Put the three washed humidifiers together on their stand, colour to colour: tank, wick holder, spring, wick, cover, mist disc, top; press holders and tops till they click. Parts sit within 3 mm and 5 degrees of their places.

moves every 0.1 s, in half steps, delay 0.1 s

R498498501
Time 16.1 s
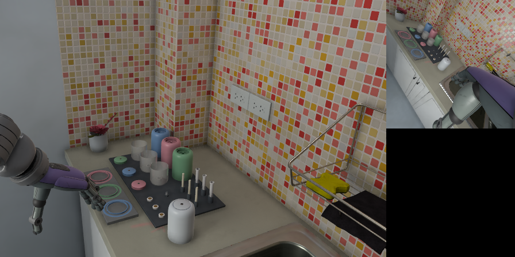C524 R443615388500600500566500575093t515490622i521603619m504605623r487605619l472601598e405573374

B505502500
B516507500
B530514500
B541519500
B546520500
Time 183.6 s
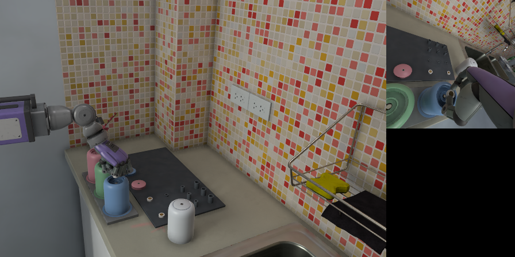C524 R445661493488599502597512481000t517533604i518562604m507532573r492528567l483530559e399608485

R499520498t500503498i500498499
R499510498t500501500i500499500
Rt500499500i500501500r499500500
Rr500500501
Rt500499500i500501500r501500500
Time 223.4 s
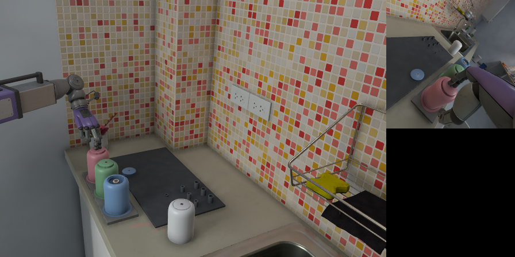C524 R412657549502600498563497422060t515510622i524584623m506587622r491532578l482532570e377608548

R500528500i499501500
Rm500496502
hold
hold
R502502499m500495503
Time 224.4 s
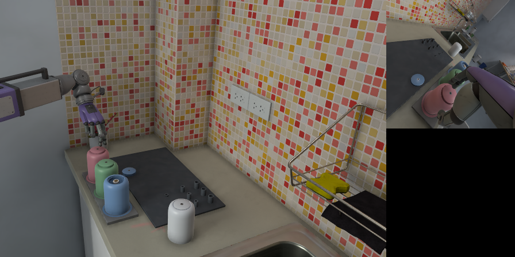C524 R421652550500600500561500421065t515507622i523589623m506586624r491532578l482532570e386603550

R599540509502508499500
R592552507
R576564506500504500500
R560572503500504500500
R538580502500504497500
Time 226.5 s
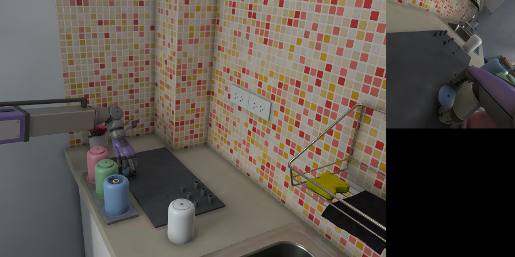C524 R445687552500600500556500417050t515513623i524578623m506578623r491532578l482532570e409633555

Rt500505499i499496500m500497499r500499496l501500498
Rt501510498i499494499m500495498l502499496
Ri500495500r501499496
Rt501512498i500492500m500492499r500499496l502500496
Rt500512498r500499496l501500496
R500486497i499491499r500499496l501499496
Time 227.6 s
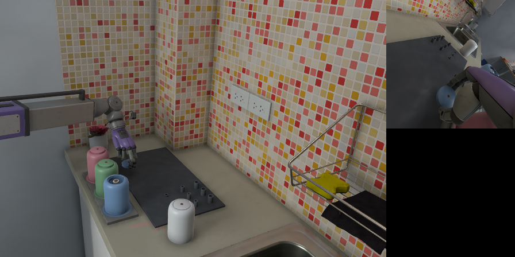C524 R445673551500600500558500418048t515514622i524577623m506577623r492529568l484531558e409621553

R498430457500492500500
R499428434500492500500r500500497
R499434414500490500500
R499446401500486500500r500500497
R499454394499484498500
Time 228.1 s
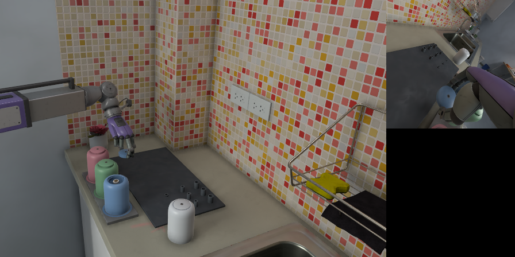C524 R445657535500600501565501424048t515514622i524577623m506577623r492528565l483531557e406607536

R500458388499484498500
R500458388500482500500
R500460388500482500500
R498460392500482500500
R498464390499484498500
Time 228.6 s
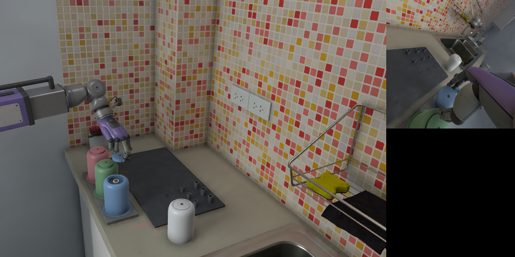C524 R445647508500600501576501435048t515514622i524577623m506577623r492528565l483531556e401599509

R498482407499486498500
R499512438499490498500
R499526468498494501500
hold
hold
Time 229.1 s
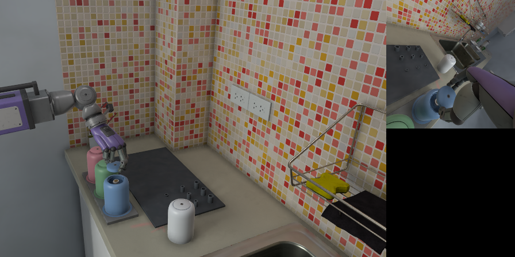C524 R445648494499600500581501441048t515514622i524577623m506577623r492528565l483531556e398600495

R500500500499500498500
hold
hold
R499518498
R500536497
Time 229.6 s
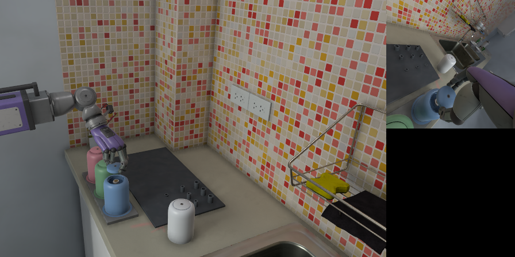C524 R445649494500600500581500441048t515514622i524577623m506577623r492528565l483531556e398601495

R500542497
R500536500
R500526500
R500518500t501509499i499495500m500495499
R499508498t500503500i500498500m500498500r500500499
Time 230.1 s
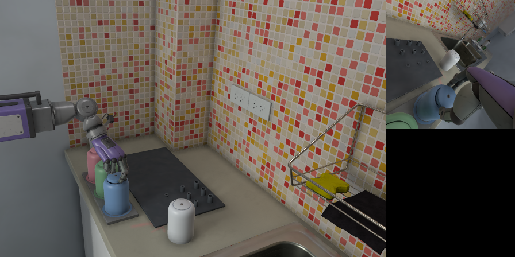C524 R445658494500600500581500441048t515514622i524577623m506577623r492528565l483531556e398608495

Rt500499500i500501500m500501500r500500501l500500501
Rr499500500l500500499
Ri500501500m500501500r500500499l501500500
Rt500499500i500501500m500501500r500500499l501500500
Rt500497500i500503500m500503500l500500501
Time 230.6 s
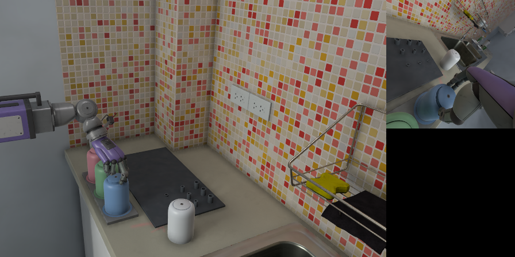C524 R445658493500600500581500441051t515512622i524579623m506579623r492528565l483531556e398608495

Rt500494500i500507500m500507500r500500503l500500505
Rt500496500
Rt500499500i500504500r499502508l500501509
Rt500502500r499502507l499500506
Rr500501505l500500506
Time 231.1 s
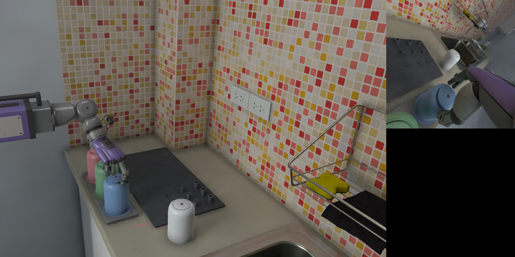C524 R445658493500600500581500441062t515508622i524586623m507586623r491530573l483531564e398608495

Rr500501503l500500505
Rr500501503
hold
Rl500501502
R498490501r500500501
R494476502
R483472510l500501502
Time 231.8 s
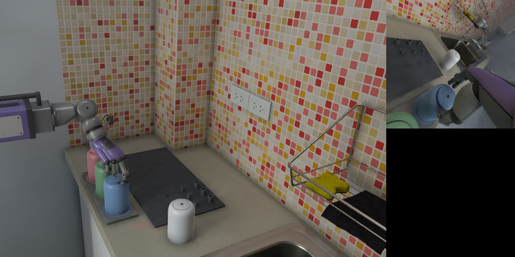C524 R445657494500600500581500441061t515509622i524586623m507586623r491531578l482531569e398607495

R468482521
R462498526
R465508523
R476514515
R489518506
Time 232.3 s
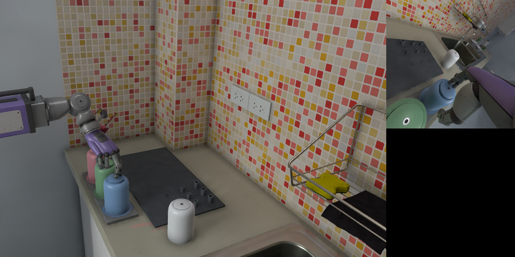C524 R437655499500600500581499441061t515509622i524586623m507586623r491531579l482532570e391606499

R497522502m500499500
R500528500
R500528500i500499500m499497501
R500526500
Rm499496502
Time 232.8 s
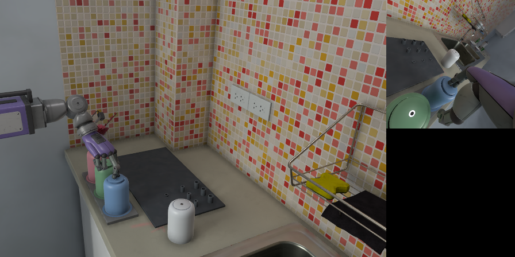C524 R437657499503600498581496441062t515509622i524586623m507587622r491531579l482532570e390608500

hold
Ri499499500m499495502
R500522500i499499499
R500504500
R502480499t500497500i500502500m499497503
R504452499t500494500i500506500m499501502
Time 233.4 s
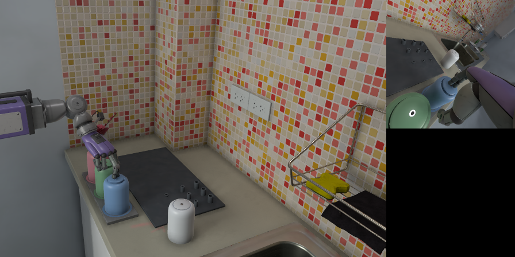C524 R437656499503600498581497441062t515509622i523585622m506587623r491531579l482532570e390607500

R508424501505500504500t500491499i500509499m500508500
R516412508t500489500i500510498m500513499
R524412512t500489500i500510498m501514499
R525428514t500489500i500510497m500512499
R520448510
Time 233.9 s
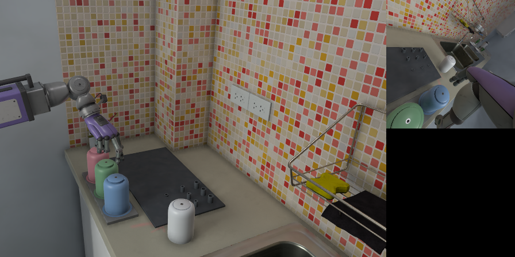C524 R440638501500600500581500441089t515495622i523599621m506599624r491531579l482532570e395591502

R511470504
hold
hold
hold
hold
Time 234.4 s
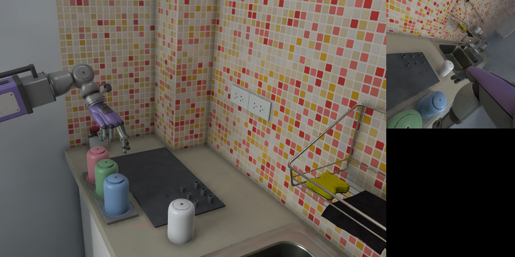C524 R442633502500600500581500441093t515490622i523604619m506604623r491531579l482532570e396588502

hold
hold
hold
hold
hold
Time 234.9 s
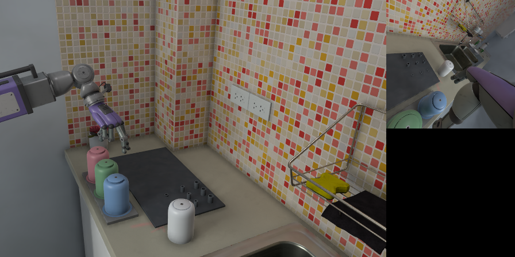C524 R442633502500600500581500441093t515490622i523604619m506604623r491531579l482532570e396588502

hold
hold
hold
hold
hold
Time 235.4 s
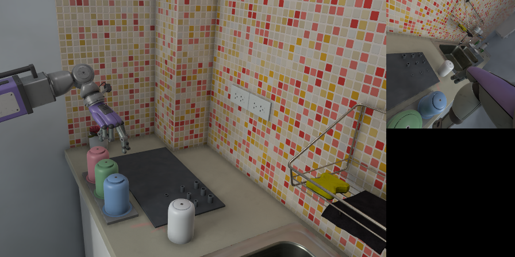C524 R442633502500600500581500441093t515490622i523604619m506604623r491531579l482532570e396588502

done
